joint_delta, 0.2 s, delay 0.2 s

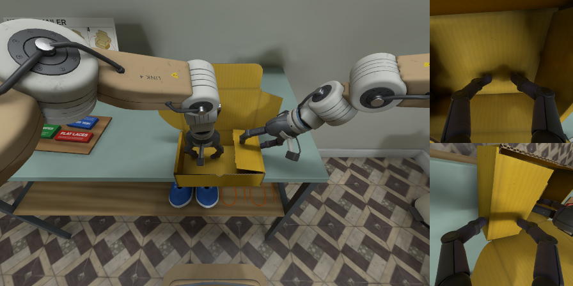R joints 105 34 -118 105 -34 0 66, 462 -115 83, 27 49 -83, -15 87 47, 55, tips 0 -36 146, 0 36 146. L joints 101 -13 -122 65 -60 11 81, 463 30 19, 18 0 -98, 1 100 0, 33, tips 0 25 146, 0 -25 146. Torso joints 453. Base. Head 0 50. Camera 101 -2 518, 64 0 -77, 0 -100 0

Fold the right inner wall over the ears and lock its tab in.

R545331489543331319701499t500501500i500500501 L492500497498508496498519t500505501i500487503 T498 B500500500
